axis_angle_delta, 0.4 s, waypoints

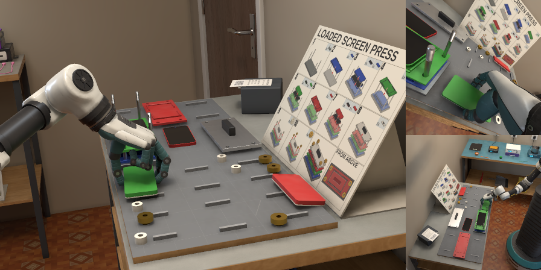R 433 -416 892, 0 1 -100, 58 -82 0, 56, tips 15 11 124, 24 82 125, 6 83 125, -10 40 59, -21 40 54. Base. Camera -450 -1029 1327, 84 44 -32, 45 -89 -7

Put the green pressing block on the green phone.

position: 0.1 0.0 5.6; rotation: -0.26 -0.93 0.27 0.1; gripper: 4.1; thumb: 0.1 1.5 -0.1; index: -0.1 -0.9 -0.1; middle: 0.0 -0.8 -0.2; ring: 0.0 0.1 -0.1; little: 0.0 0.1 -0.2
base: 0.0 0.0 0.0
